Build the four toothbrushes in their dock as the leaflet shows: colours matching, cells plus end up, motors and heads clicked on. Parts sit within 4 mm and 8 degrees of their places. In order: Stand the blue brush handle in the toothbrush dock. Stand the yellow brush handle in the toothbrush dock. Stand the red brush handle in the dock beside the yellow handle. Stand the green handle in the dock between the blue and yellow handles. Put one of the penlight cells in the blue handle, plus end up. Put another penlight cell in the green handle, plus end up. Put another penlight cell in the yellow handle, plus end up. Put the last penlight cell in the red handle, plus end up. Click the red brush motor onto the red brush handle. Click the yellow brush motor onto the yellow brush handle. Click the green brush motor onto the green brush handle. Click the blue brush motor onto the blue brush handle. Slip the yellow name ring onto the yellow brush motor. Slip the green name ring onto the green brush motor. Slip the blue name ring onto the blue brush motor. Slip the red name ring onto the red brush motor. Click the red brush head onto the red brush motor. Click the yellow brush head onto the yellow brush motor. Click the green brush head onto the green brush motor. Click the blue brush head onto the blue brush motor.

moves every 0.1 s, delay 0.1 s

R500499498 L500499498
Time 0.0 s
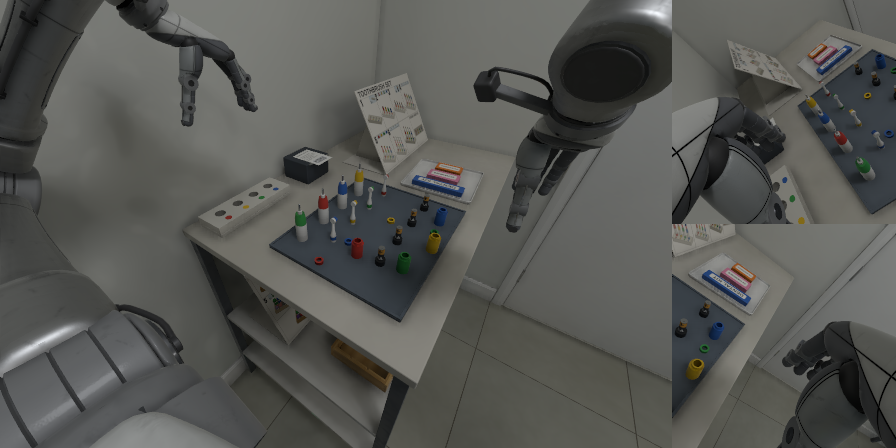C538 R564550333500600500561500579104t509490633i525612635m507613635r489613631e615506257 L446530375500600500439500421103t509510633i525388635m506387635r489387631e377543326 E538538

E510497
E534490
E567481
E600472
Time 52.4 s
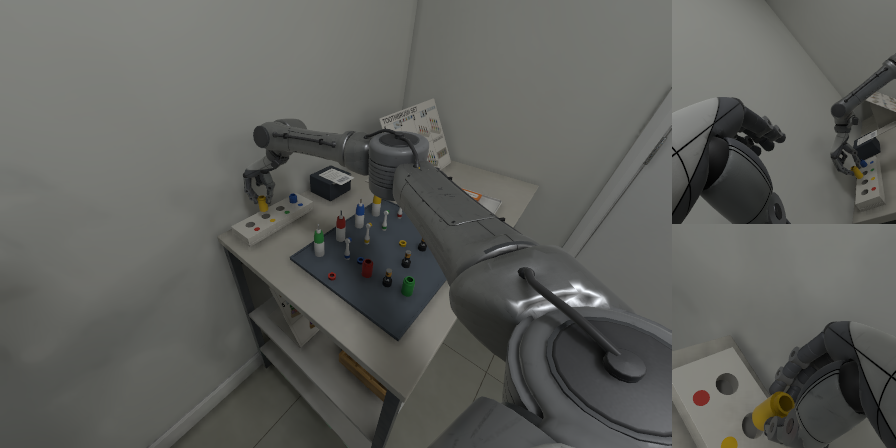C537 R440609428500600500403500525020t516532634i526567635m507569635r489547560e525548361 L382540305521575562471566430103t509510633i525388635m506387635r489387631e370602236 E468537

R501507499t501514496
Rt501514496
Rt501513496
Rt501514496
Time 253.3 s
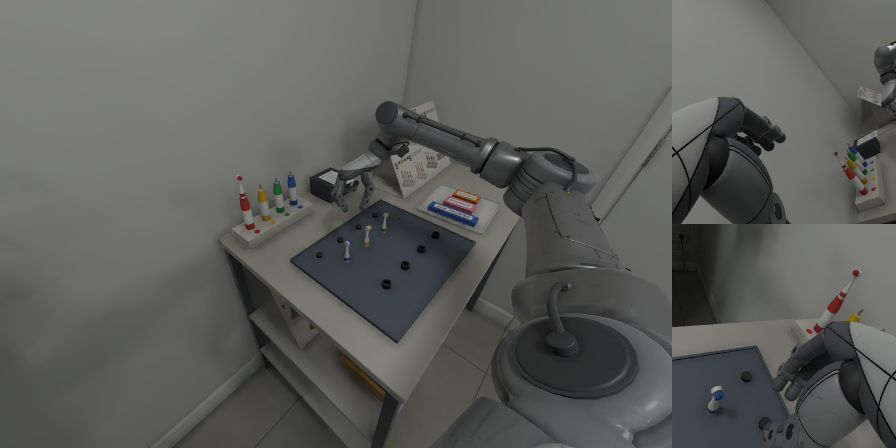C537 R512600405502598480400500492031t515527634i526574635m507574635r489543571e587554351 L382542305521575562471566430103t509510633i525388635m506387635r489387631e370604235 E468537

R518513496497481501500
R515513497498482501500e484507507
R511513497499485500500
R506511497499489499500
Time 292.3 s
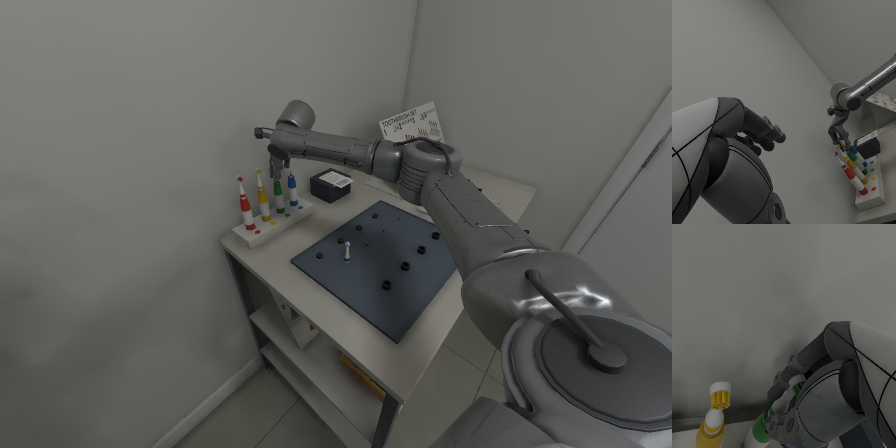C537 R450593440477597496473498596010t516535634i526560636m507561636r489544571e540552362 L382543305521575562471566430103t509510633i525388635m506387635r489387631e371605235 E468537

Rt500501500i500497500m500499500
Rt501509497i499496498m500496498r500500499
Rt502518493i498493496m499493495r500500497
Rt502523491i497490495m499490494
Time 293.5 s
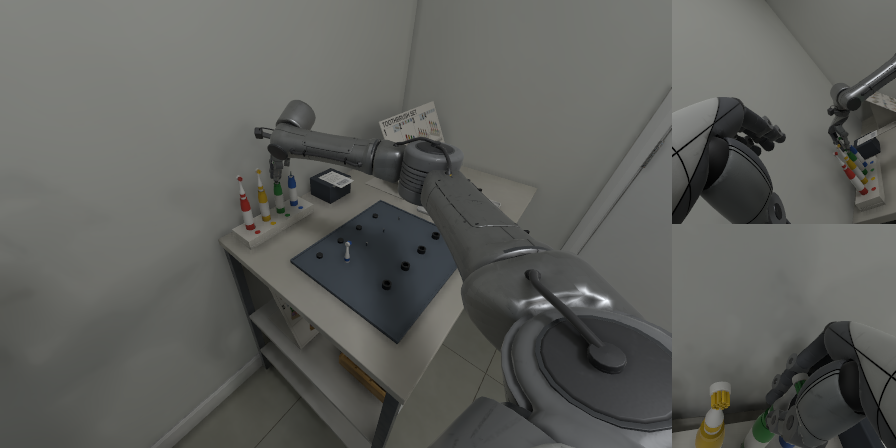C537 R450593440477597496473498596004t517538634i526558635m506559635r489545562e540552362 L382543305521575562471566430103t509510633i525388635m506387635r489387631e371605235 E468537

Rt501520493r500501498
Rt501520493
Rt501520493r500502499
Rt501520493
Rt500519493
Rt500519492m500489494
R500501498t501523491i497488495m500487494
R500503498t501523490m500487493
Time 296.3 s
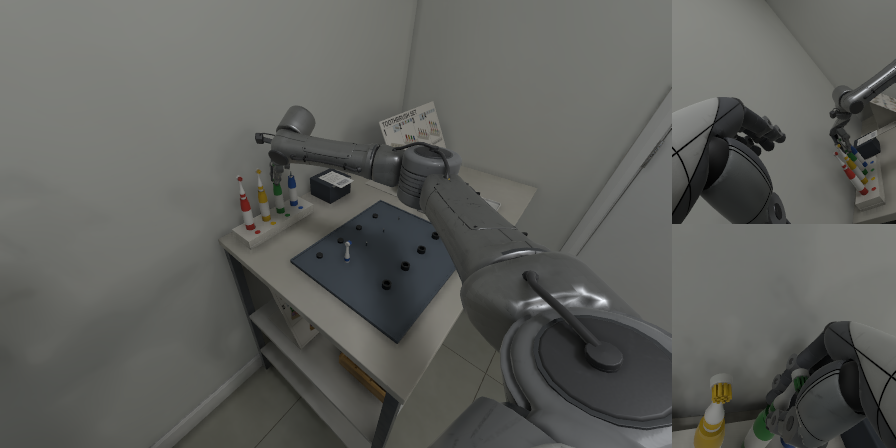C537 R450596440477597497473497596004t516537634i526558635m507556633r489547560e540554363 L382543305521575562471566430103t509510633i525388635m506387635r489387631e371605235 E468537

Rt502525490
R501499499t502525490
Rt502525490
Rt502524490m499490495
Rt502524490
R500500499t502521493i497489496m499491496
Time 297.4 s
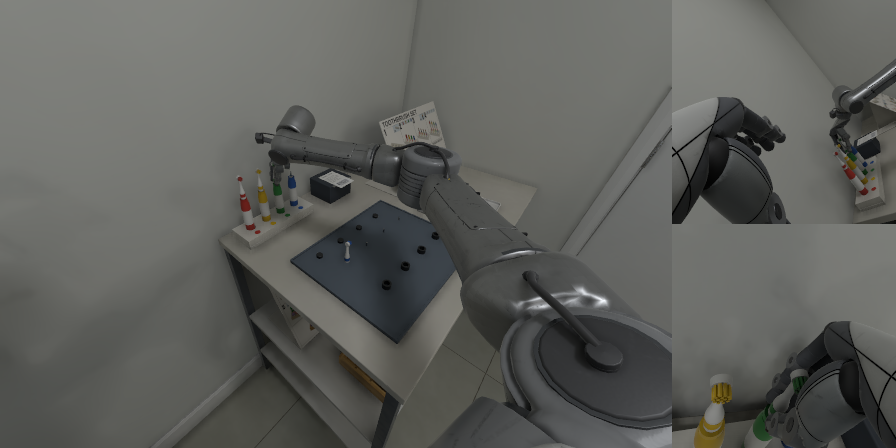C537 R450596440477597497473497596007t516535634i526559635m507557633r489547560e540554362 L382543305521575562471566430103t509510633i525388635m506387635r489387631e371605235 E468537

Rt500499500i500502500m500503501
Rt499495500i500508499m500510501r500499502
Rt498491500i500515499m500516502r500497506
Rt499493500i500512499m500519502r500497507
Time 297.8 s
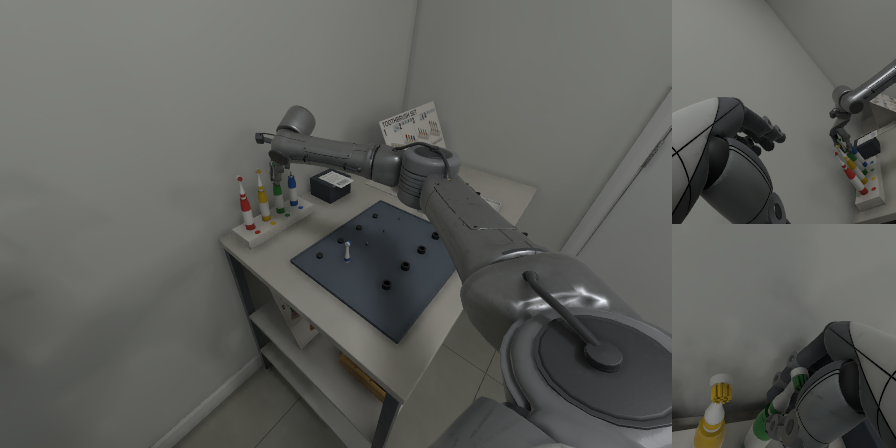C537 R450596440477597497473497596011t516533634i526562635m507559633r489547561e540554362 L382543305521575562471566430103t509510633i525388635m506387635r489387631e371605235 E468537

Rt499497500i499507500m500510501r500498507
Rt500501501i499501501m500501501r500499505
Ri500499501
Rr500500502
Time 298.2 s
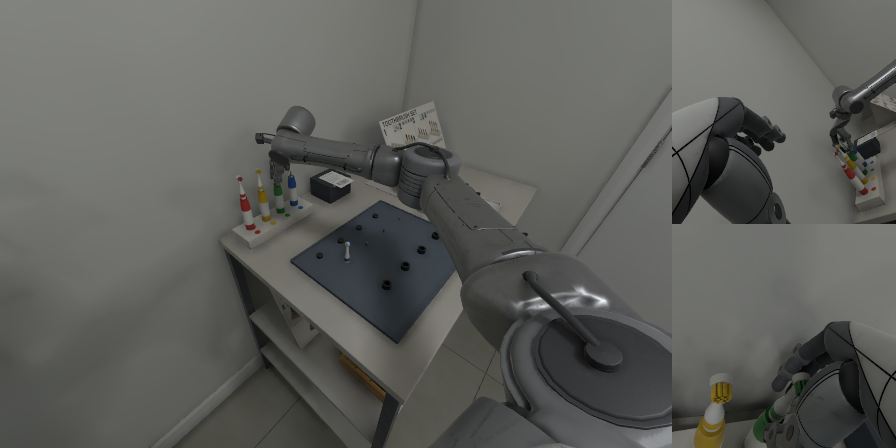C537 R450596440477597497473497596032t515527634i525574635m507576635r489544569e540554362 L382543305521575562471566430103t509510633i525388635m506387635r489387631e371605235 E468537

Rt500501500
R501495497499500500500m500499500
R502490496
R501491497
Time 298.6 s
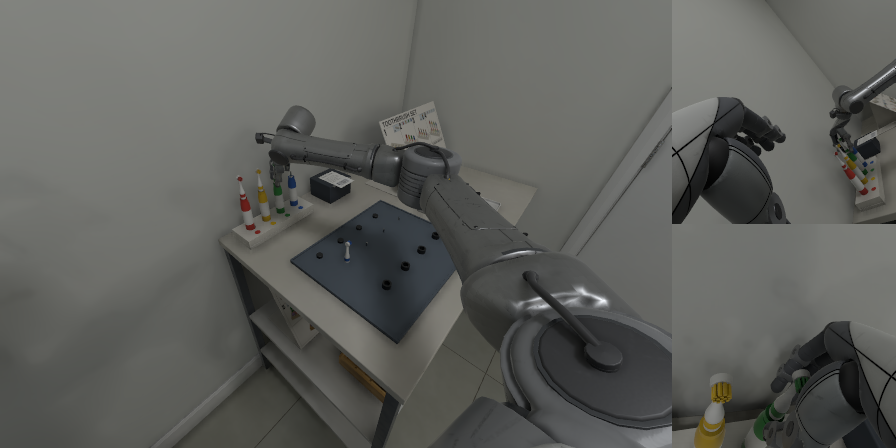C537 R450595440477597496473498596029t515528634i526573636m507573635r489544571e541553362 L382543305521575562471566430103t509510633i525388635m506387635r489387631e371605235 E468537

R501496498
hold
hold
Rt501503500i500497500m500497500
Rt501506500i500495500m500495500
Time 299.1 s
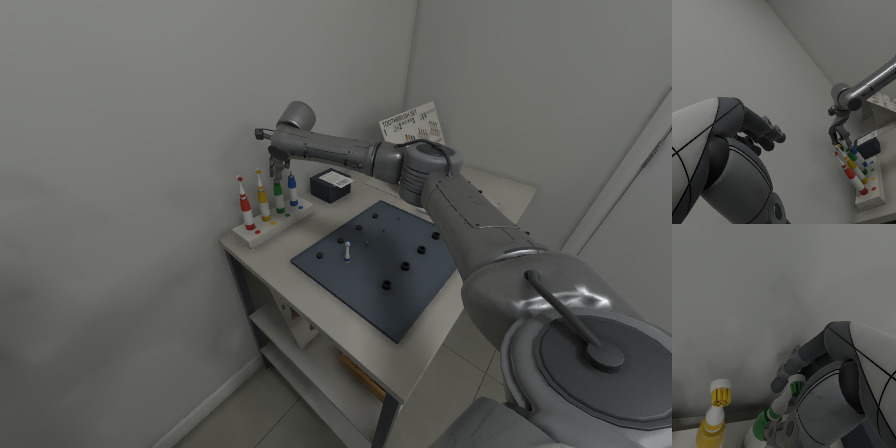C537 R450594439477597496473498596028t515529634i526573636m507572635r489544571e541553362 L382543305521575562471566430103t509510633i525388635m506387635r489387631e371605235 E468537

Ri500494500m500495500
Rt501505500i500494500m500495500
Rt501505500i500494500m500495500
Ri500494500m500495500
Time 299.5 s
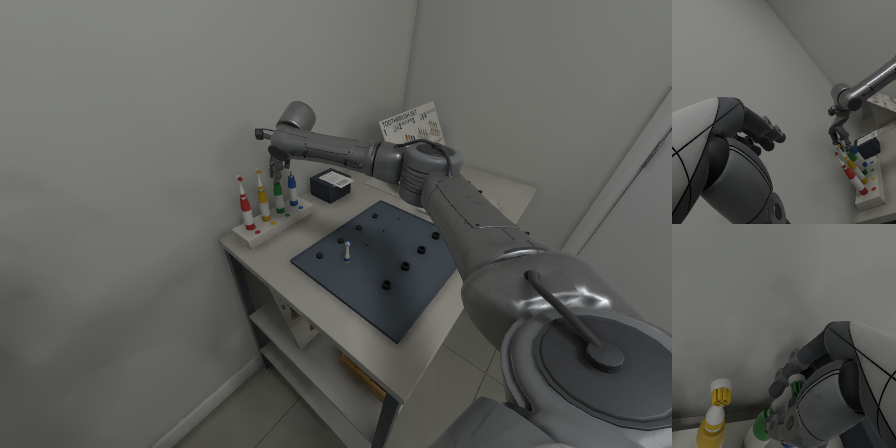C537 R450594439477597496473498596013t516536634i526565636m507565636r489544571e541553362 L382543305521575562471566430103t509510633i525388635m506387635r489387631e371605235 E468537

Rt501505500i500494500m500495500
Rt501505500i500494500m500495500
Rt500500499i499498500m500494500
Rt501509497i498495498m500496498
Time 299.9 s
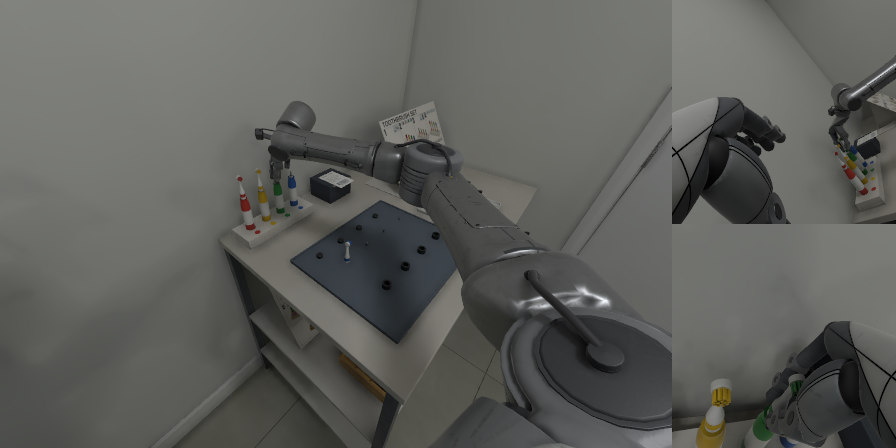C537 R450594439477597496473498596007t516537635i526560636m507561636r489544571e541553362 L382543305521575562471566430103t509510633i525388635m506387635r489387631e371605235 E468537

Rt502518493i498492496m499493495r500500497
R500500498t503523492i498491496m499493495
Rt502521492m499492495r500500497
Rt502520493m500490495r500500497
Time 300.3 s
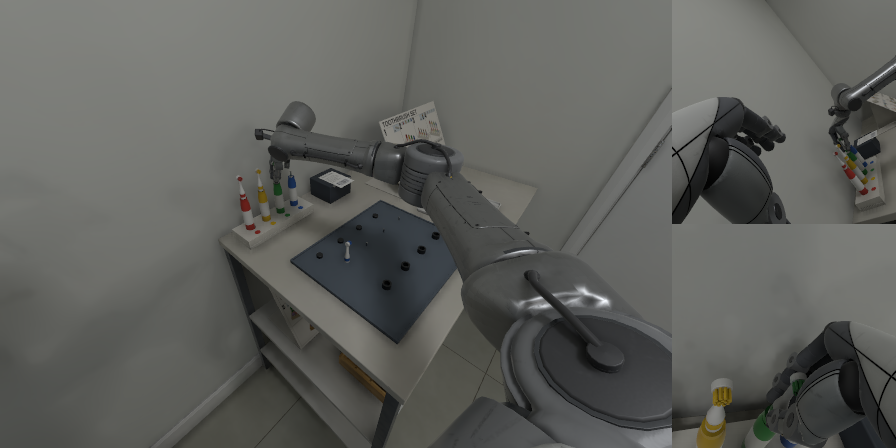C537 R450594439477597496473498596005t517540634i526560635m506561635r489544568e541553362 L382543305521575562471566430103t509510633i525388635m506387635r489387631e371605235 E468537

R501499499t502522491i498489495m500488494r500500497
R501501499t503528488i497486494m499486493r500500497
R501504499t502524491i497488496m499488494r500501497
R501506499t502525489i497488495m498487493r500501497
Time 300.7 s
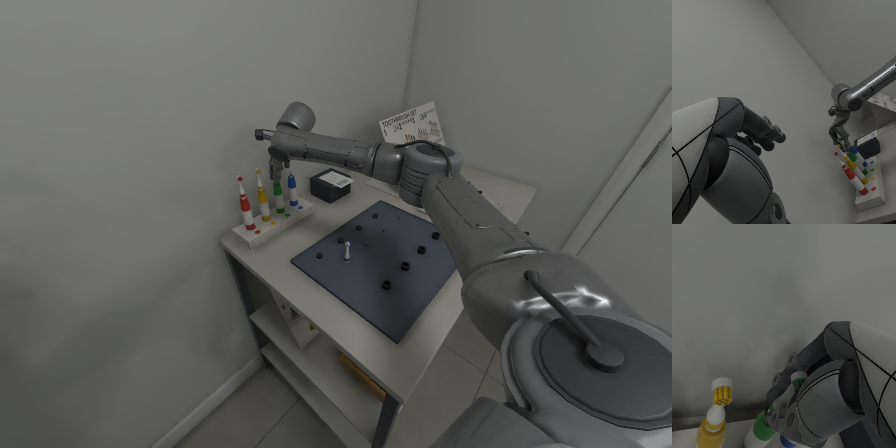C537 R450594439477597496473497596004t517540634i526560635m507562635r489544564e541553362 L382543305521575562471566430103t509510633i525388635m506387635r489387631e371605235 E468537

R501508499t503528488i497486494m499485492r500501497
R500509499t503531485i496484492m499483491
R500511499t503532485i496484493r500501498
R501512499t503532485m498482491
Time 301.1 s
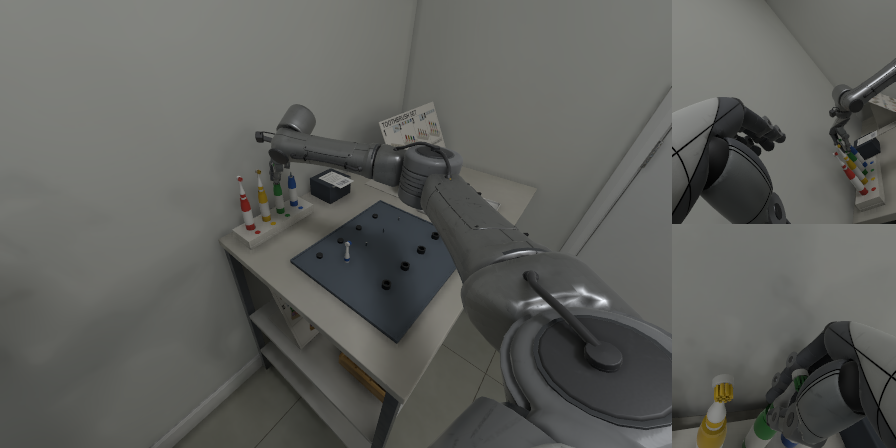C537 R450595440476597496473497596004t517541634i526559635m508562635r489545562e541554363 L382543305521575563471566430103t509510633i525388635m506387635r489387631e371605236 E468537

R501514499t503532485m496481490r500502499
R501516499t504532484m497482491
R501517499t504531485
R501519499t503530485
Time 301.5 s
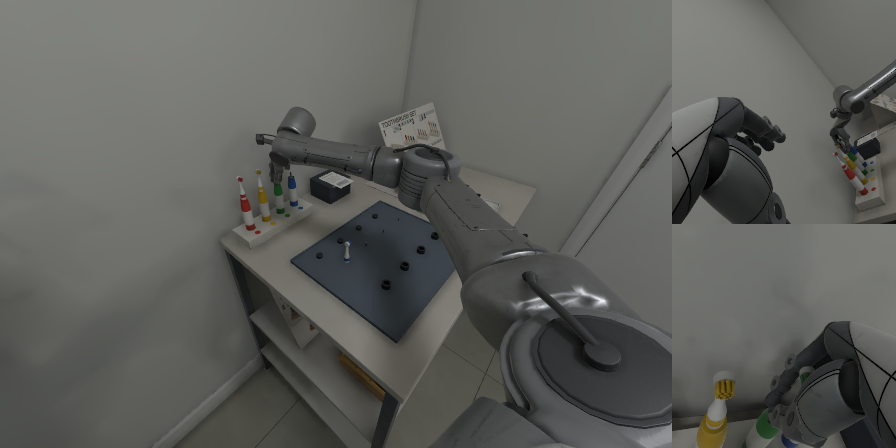C537 R450596441476597498473496596000t517543633i527554634m505563635r489547560e540555363 L382543305521575563471566430103t509510633i525388635m506387635r489387631e371605236 E468537

R500521499t503530486
R500501501500500500500t503530486
Rt503529486m500481492
Rt503528486
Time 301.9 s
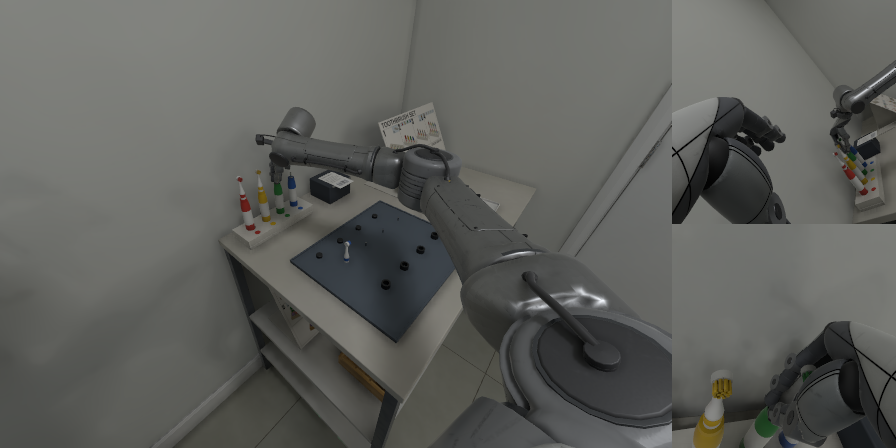C537 R450595441477597499474495596000t518545633i527555634m507565636r489547560e541555362 L382543305521575562471566430103t509510633i525388635m506387635r489387631e371605236 E468537

Rt503528486m499480490
Rt503528486
Rt503528486
Rt503528486
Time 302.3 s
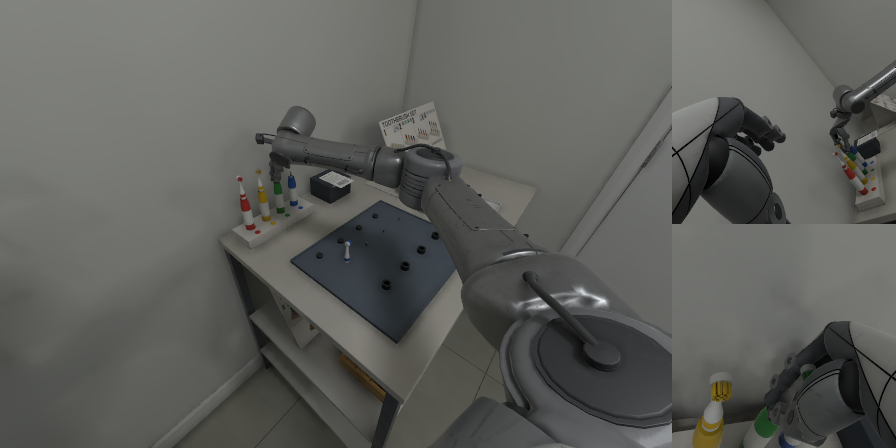C537 R450595440477597499473495596000t518545633i527555634m508565636r489547560e541555362 L382543305521575562471566430103t509510633i525388635m506387635r489387631e371605236 E468537

Rt503528486
R500503499499495501500t503528486
R500502499499489501500t503528486m498479489
R501502500499486500500t504527486
R500502500499486500500t504528486
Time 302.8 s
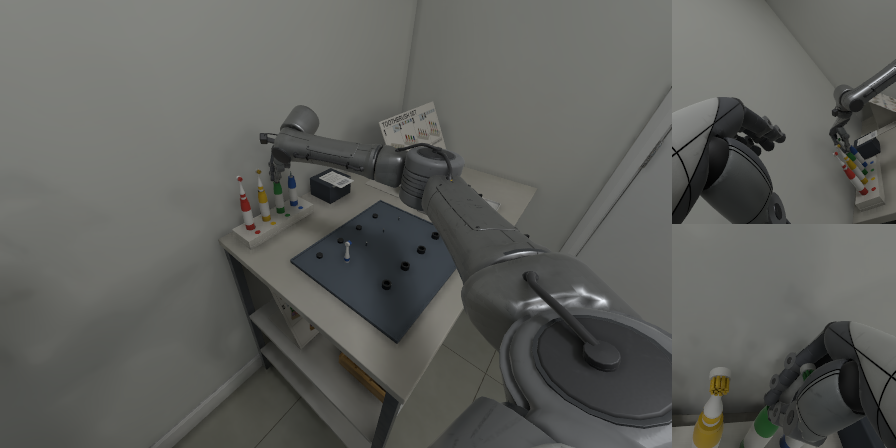C537 R450596440477597495461495592000t518544633i528555634m512566636r489547560e541555362 L382543305521575562471566430103t509510633i525388635m506387635r489387631e371605235 E468537

R499502499500490501500t504528486m493476488
Rt504528486i494489495
Rt504528486
hold
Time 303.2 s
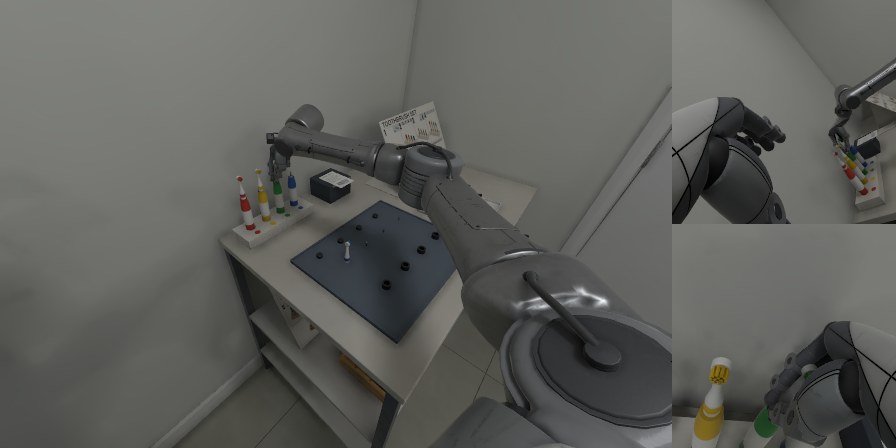C537 R450596441477597494454495588000t518545633i526556634m509566636r489547560e541554362 L382543305521575562471566430103t509510633i525388635m506387635r489387631e371605235 E468537

hold
hold
R501502498499505500500
R501502498499511500500
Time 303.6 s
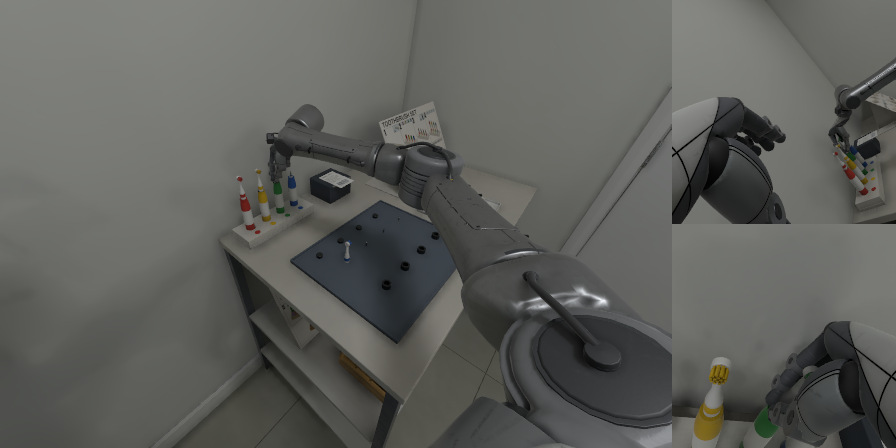C537 R450595441477597494454495589000t518545633i526556634m508566636r489547560e541554362 L382543305521575562471566430103t509510633i525388635m506387635r489387631e371605235 E468537

R500502498499513500500
R500502497499512501500
R500502498500508501500
hold
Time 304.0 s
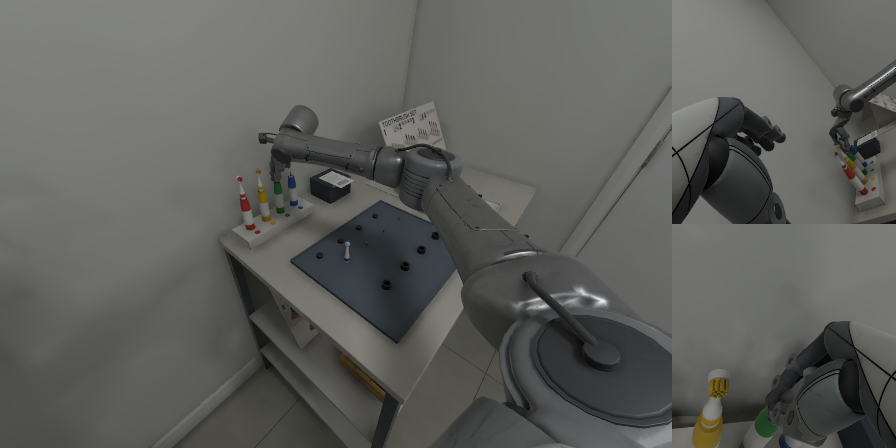C537 R450595440476597497470495595000t518544633i526555634m508566636r489547560e541555362 L382543305521575562471566430103t509510633i525388635m506387635r489387631e371605235 E468537

hold
R500502498499500500500
hold
Rt504521491i497492497m497482492
R500501499t501507498i499497499m499494498
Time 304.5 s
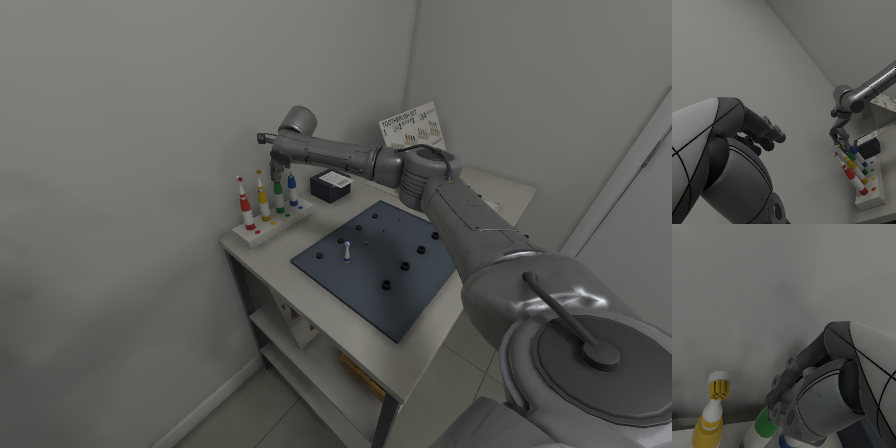C537 R450595440476597498471495596000t518544633i526556634m508566636r489547560e541555362 L382543305521575562471566430103t509510633i525388635m506387635r489387631e371605235 E468537

R501501499t500499500i500501500m501500500
R501501499m502501500
Rt500499500m501501500
Ri500501500m501501500
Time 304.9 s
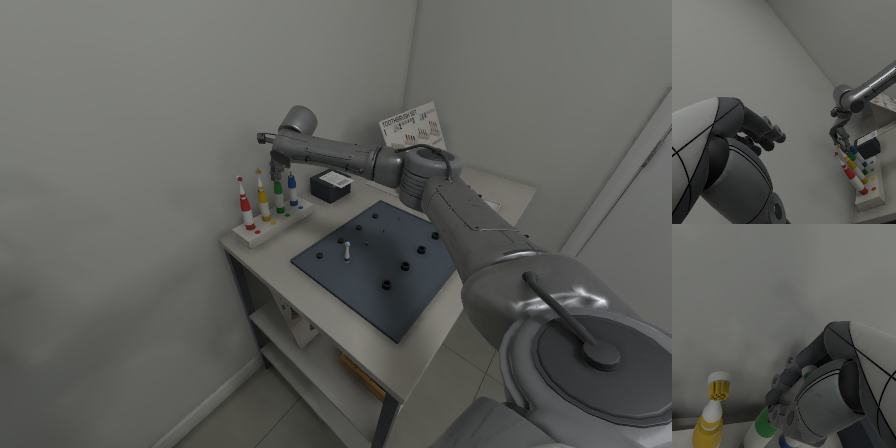C537 R450595440476597498471495596003t517543633i526557635m507567636r489547560e541555362 L382543305521575562471566430103t509510633i525388635m506387635r489387631e371605235 E468537

R501499498t500497500i500503500m501502500
R500497498499500500500t499493500i500511500m500505499r500499503
R500496499498500500500t498486500i501517500m499508498r500497506
R499496499497500500500t498488501i500514501r500497507
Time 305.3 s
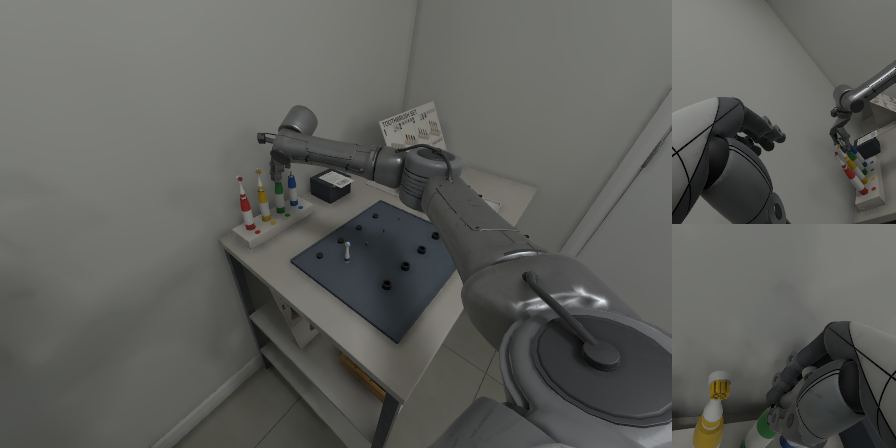C537 R450595440476597496471497596014t517538633i526563634m508572636r489546562e541555362 L382543305521575562471566430103t509510633i525388635m506387635r489387631e371605235 E468537

R500496499498500499500i499507501m499502500r500498507
Rm499498501r500499505
R501498498
Rm500498500r500500502
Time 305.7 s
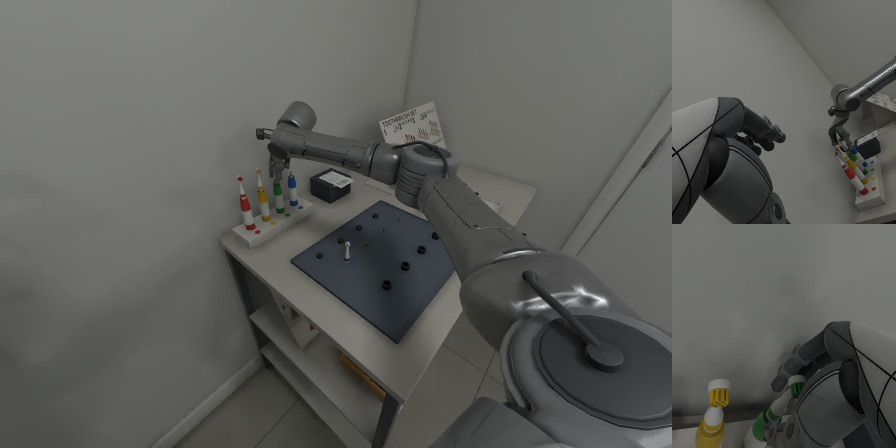C537 R450594440477597494471499596031t515528634i526574635m507576636r489543569e539554362 L382543305521575562471566430103t509510633i525388635m506387635r489387631e371605235 E468537

R501499499
Rt500502500i500499500m500497499
R500499498503501498500t501505500i500496500m500494499e495497501
R500499497506501496500i500496500
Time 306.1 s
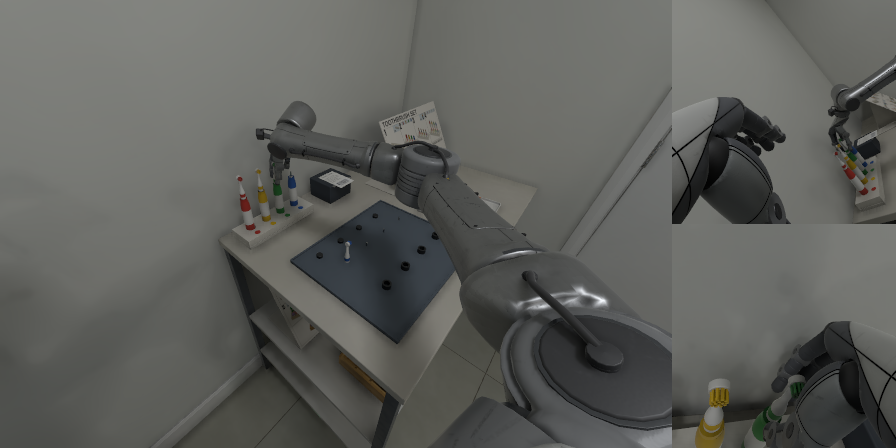C537 R450594440477597494471499596029t515528634i525573635m507573635r489543571e539554362 L382543305521575562471566430103t509510633i525388635m506387635r489387631e371605235 E468537

R500499497507501495500t501504500i500495500m500495500
R499499497507500495500t501503500i500495500m500496500
R499499498505500497500t501503500i500495500m500496500
Rt501503500i500495500m500496500
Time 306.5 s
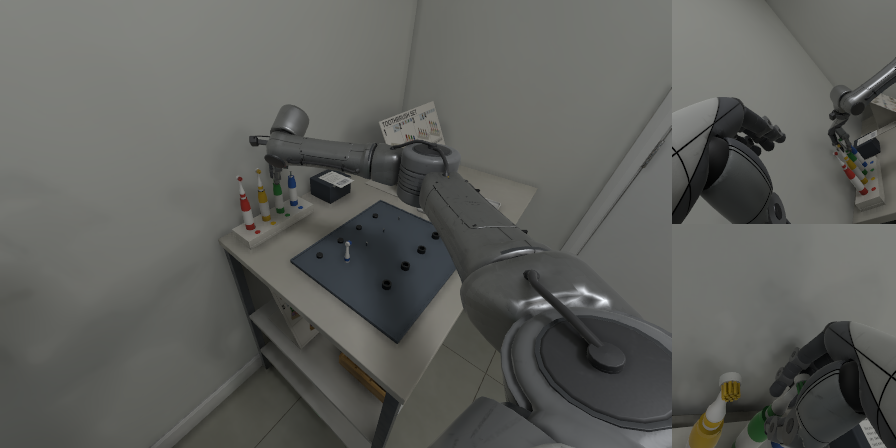C537 R450594440485599505472491596016t516534634i525566635m507565635r489543571e540553362 L382543305521575562471566430103t509510633i525388635m506387635r489387631e371605235 E468537

R501500499t501504500i500495500m500496500
Ri500495500m500496500
Rt501504500i500495500m500496500
Rt500499500i500494500m500496500
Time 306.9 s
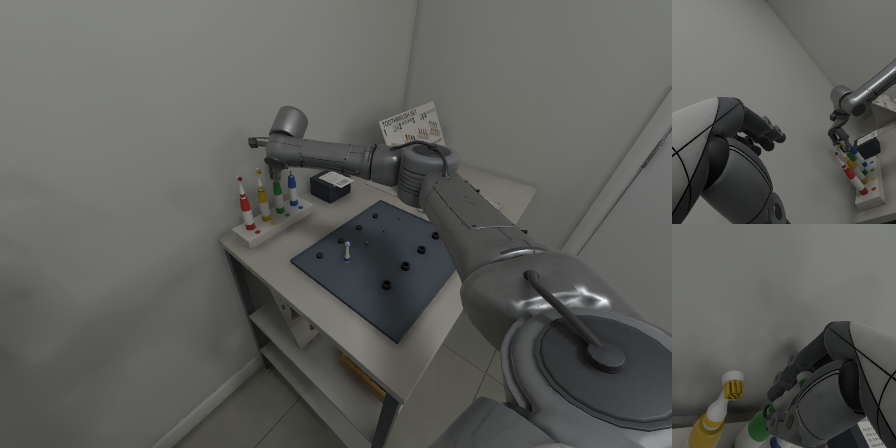C537 R450595440485599505472491596008t516537634i526561636m507561635r489543571e540553362 L382543305521575562471566430103t509510633i525388635m506387635r489387631e371605235 E468537

Rt500501500i500499500m500499500
Rt501508498i499497499m500498499r500500499
Rt502516495i499496497m499496497r500500497
Rt502519493i498492496m499493496
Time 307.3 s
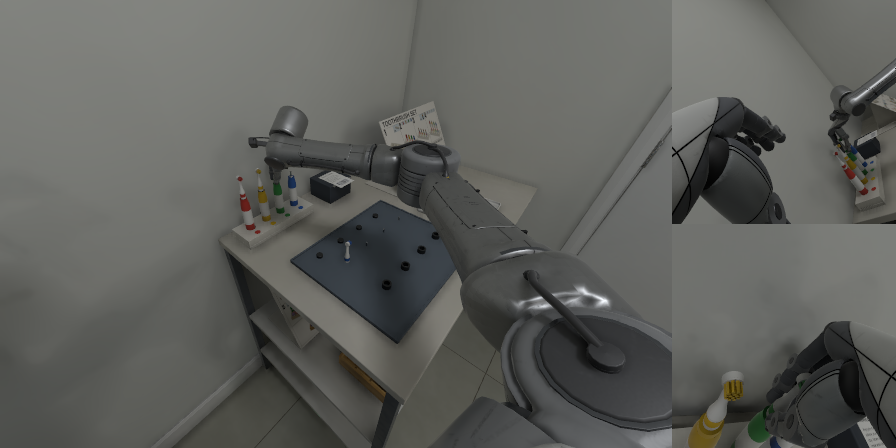C537 R450595440485599505472491596006t516538634i526560636m507560635r489543570e540553362 L382543305521575562471566430103t509510633i525388635m506387635r489387631e371605235 E468537

Rt501516494r500500497
R501498499500499500500t501516495i498490497m500492497r500500497
R501498499500492500500t501515495r500500497
R501498499500485500500t501515495r500500497
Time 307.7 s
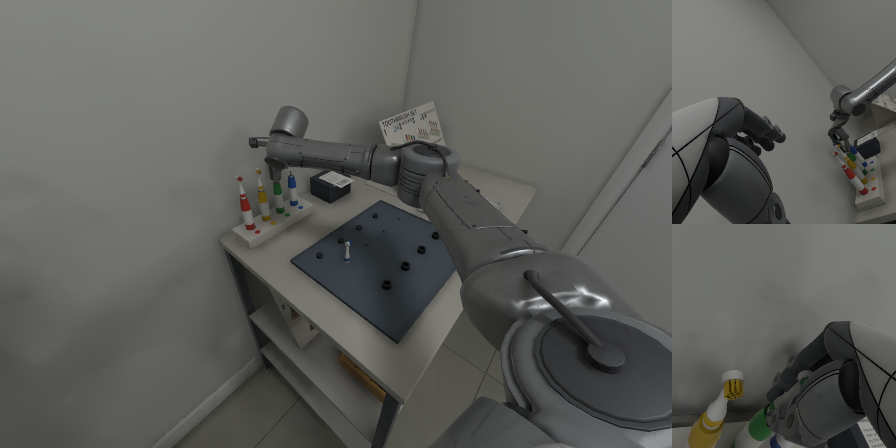C537 R450595440485599504468491594005t517539634i526559636m507560635r489544566e540553362 L382543305521575562471566430103t509510633i525388635m506387635r489387631e371605235 E468537

R501499500500482500500t501516494r500501497
R501499499500483501500t501516494r500501497
R501499499500489501500t501516494r500501497
Rt501516494
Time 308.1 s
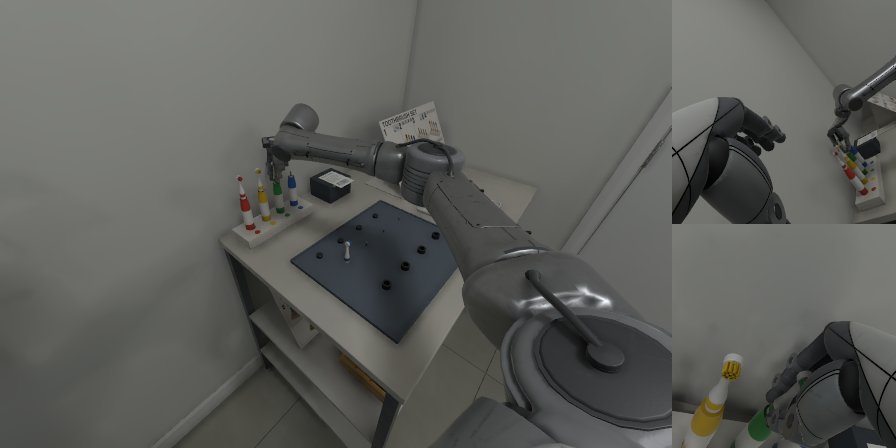C537 R450595440484599501448491585004t517539634i526559636m507559635r489544563e542553362 L382543305521575562471566430103t509510633i525388635m506387635r489387631e371605235 E468537

Rt501516495r500501498
Rt501516495
R501499499500501500500t501516495r500501499
R501499499500505500500t501516494r499501499
R500499498499508500500t501516494
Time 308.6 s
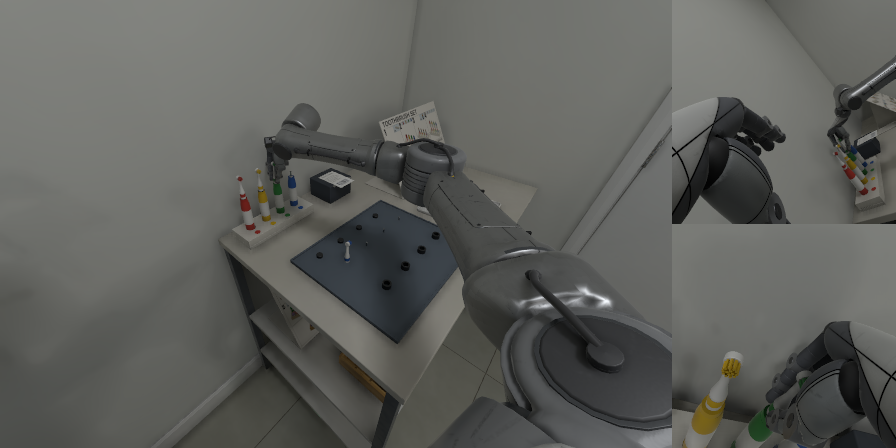C537 R450595440484599501448491585004t517539634i526559636m507559635r489546561e542553362 L382543305521575562471566430103t509510633i525388635m506387635r489387631e371605235 E468537

R500499498499506500500t501516494
R500499498500502500500t501516494
Rt501516494
Rt501516494
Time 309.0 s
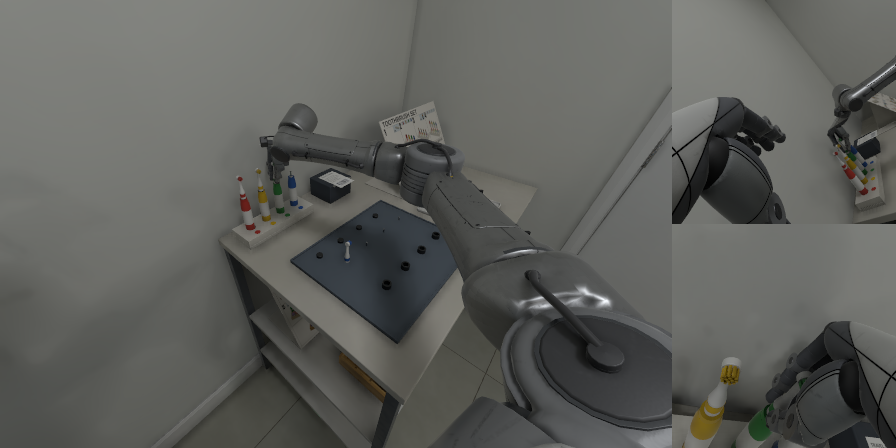C537 R450595440484599501454491588004t517539634i526559636m507559635r488546560e541553362 L382543305521575562471566430103t509510633i525388635m506387635r489387631e371605235 E468537

Rt501512496i498493497m500494497
R501498499t500504499i499498499m500498499
Rt500499500i500501500m500501500
R500497499
R500496499i500501500m500501500
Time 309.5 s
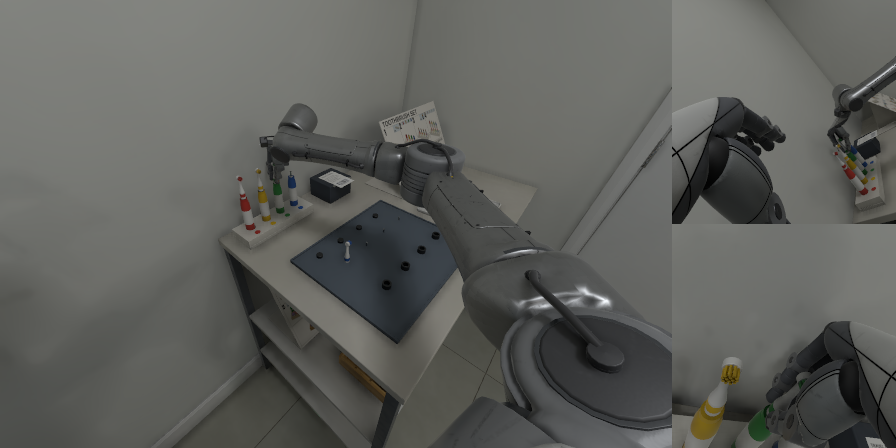C537 R450595440484599501454491588007t516537634i526560636m507560635r488546560e541553362 L382543305521575562471566430103t509510633i525388635m506387635r489387631e371605235 E468537

R501496498t500500499i500501500m500501500
R501496498t500498500i500503500m500503500
R501496499t499493500i500509500m500509500r500499503
R501495499t498490500i499512499m500511500r500499506
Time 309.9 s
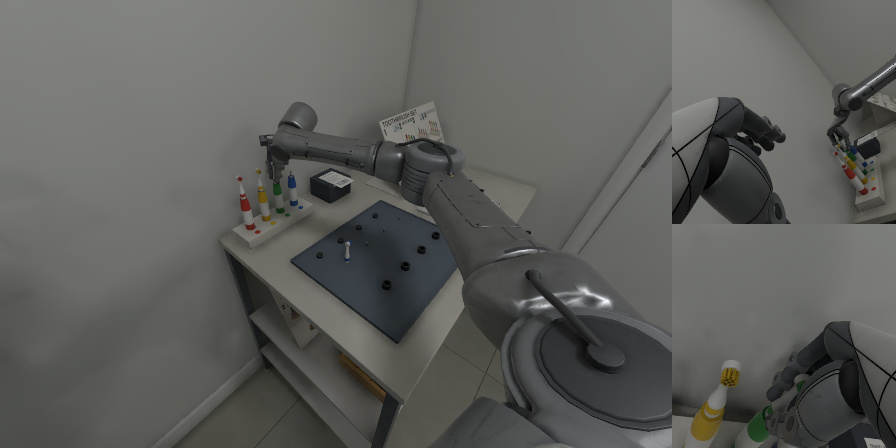C537 R450593440484599501454491588011t516536634i526563636m507563635r488546560e541552362 L382543305521575562471566430103t509510633i525388635m506387635r489387631e371605235 E468537

R500495499m500509500
R500493499t499496500r501499506
R501490498r501499505
R501485498t500501501r501499505
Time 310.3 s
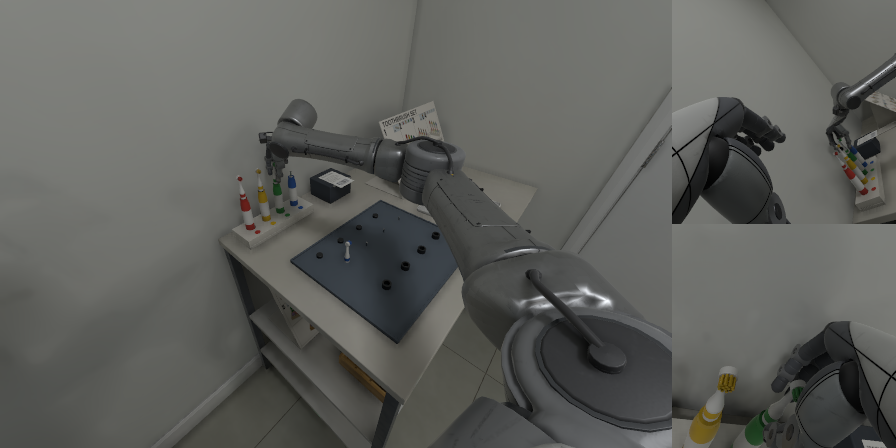C537 R450591440484599501454491588031t515527634i525574635m507573635r489545567e541551362 L382543305521575562471566430103t509510633i525388635m506387635r489387631e371605235 E468537

R501475499499500500500t500501500r500499503e493485500
R501467499t500501500e492482500
R501467498500499500500e495483499
R503474496500497500500
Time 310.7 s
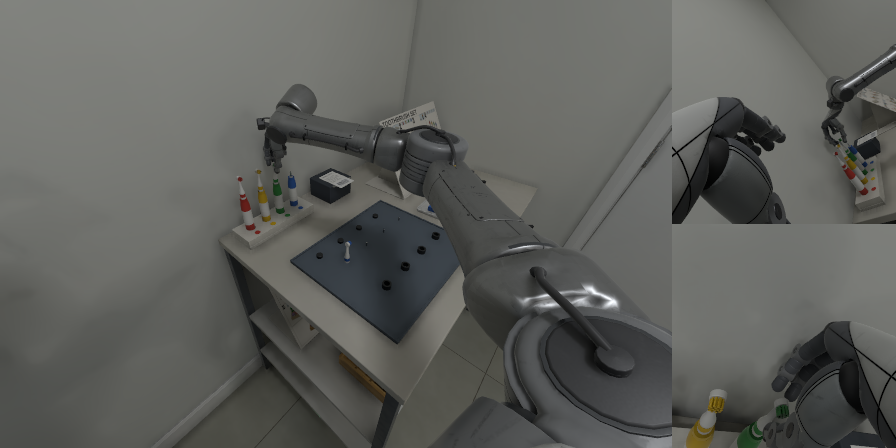C537 R450581440484599500454492588030t515528634i525574635m507573635r489543571e541545362 L382543305521575562471566430103t509510633i525388635m506387635r489387631e371605235 E468537

R508482493500492500500
R514491487500488500500
R522498480500484500500
R528504474499482500500
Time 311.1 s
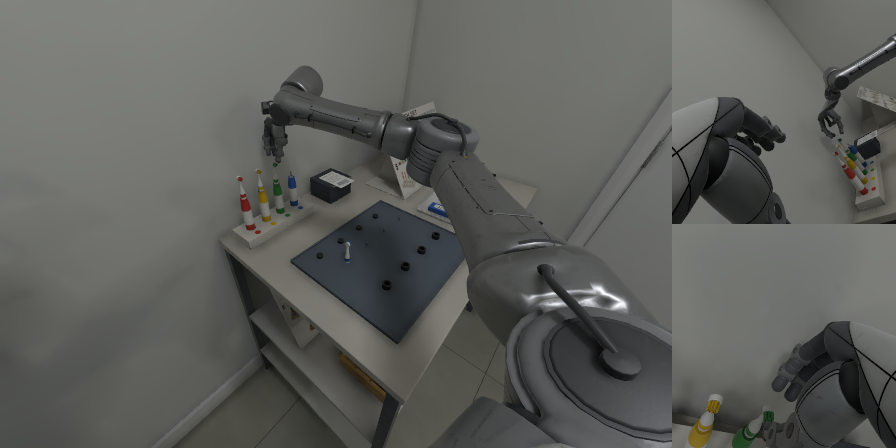C537 R454575436484599499442492581030t515528634i525574635m507573635r489543571e549542362 L382543305521575562471566430103t509510633i525388635m506387635r489387631e371605235 E468537

R532509470499482501500
R534513468499481501500
R536515466499481500500e542502490
R536517465499481500500
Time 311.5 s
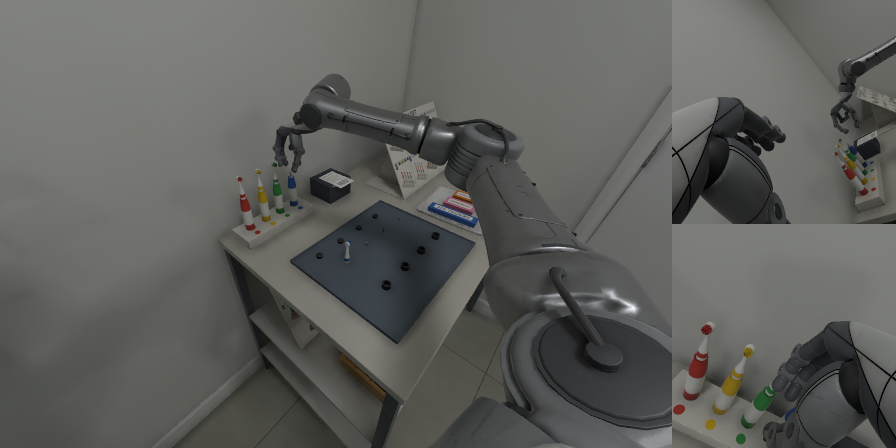C537 R467579423484599495423491563030t515528634i525574635m507573635r489543571e569544358 L382543305521575562471566430103t509510633i525388635m506387635r489387631e371605235 E468537

R537518464499482500500
R537520464498482500500
R536521465498482500500
R535522465498482500500
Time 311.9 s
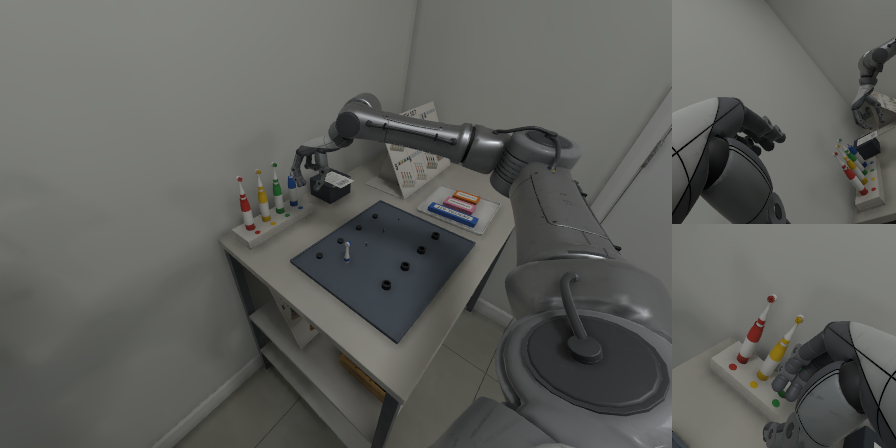C537 R480586410486599492410491544030t515528634i525574635m507573635r489543571e582545353 L382543305521575562471566430103t509510633i525388635m506387635r489387631e371605235 E468537

R534522466498481499500
R533523467499481499500
R531524470499481500500
R528525473498482500500e512504492
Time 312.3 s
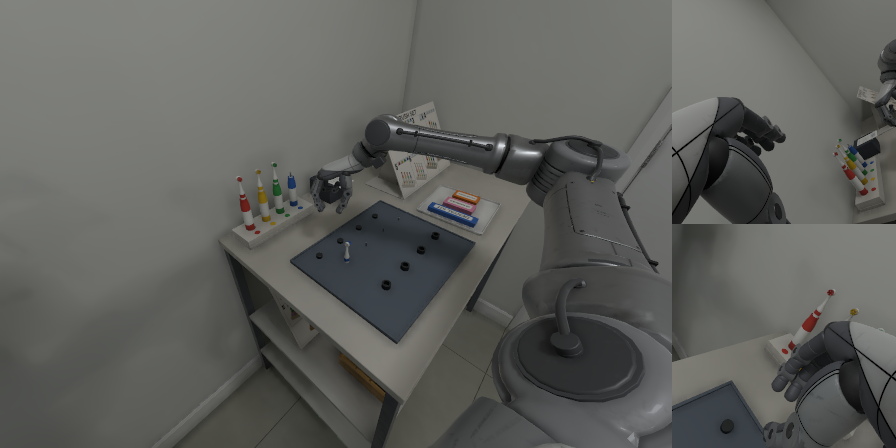C537 R497597395490599488401492515030t515528634i525574635m507573635r489543571e597547345 L382543305521575562471566430103t509510633i525388635m506387635r489387631e371605235 E468537

R520523479498484500500
R513520486499487499500
R506517492499491499500
R503513496
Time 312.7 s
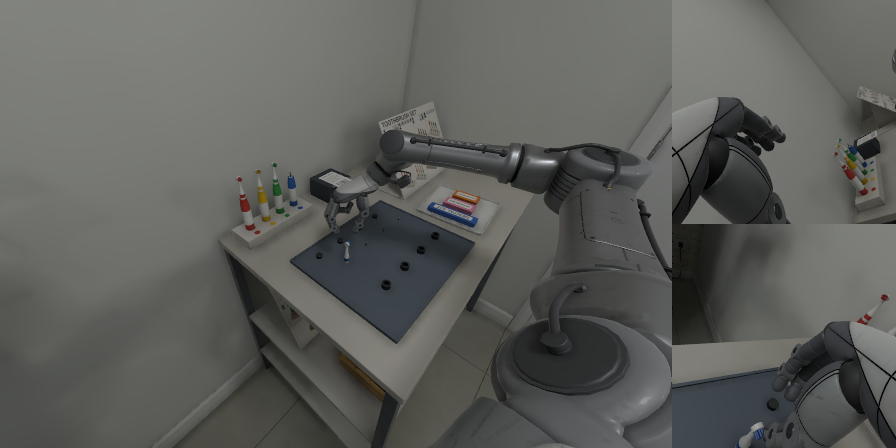C537 R504606388492599485400491495030t515528634i525574635m507573635r489543571e599548344 L382543305521575562471566430103t509510633i525388635m506387635r489387631e370605235 E468537

R501506498500499500500
hold
hold
hold
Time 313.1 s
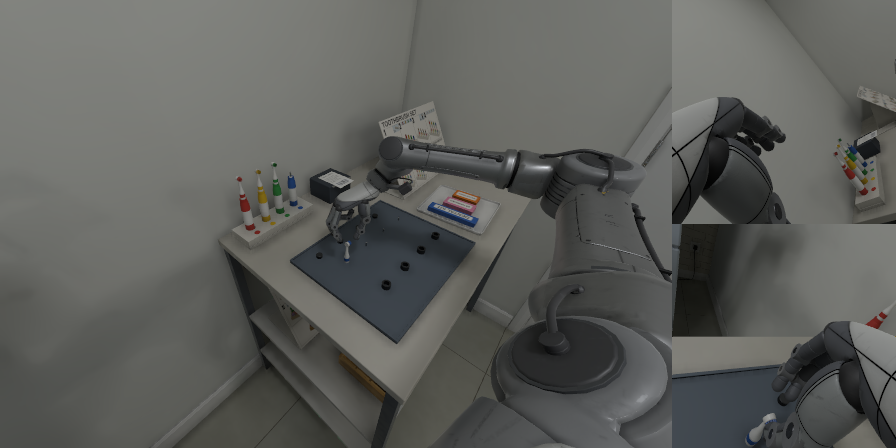C537 R505609387493598484401492491030t515528634i525574635m507573635r489543571e599550344 L382543305521575562471566430103t509510633i525388635m506387635r489387631e371605235 E468537

hold
hold
hold
R499499499
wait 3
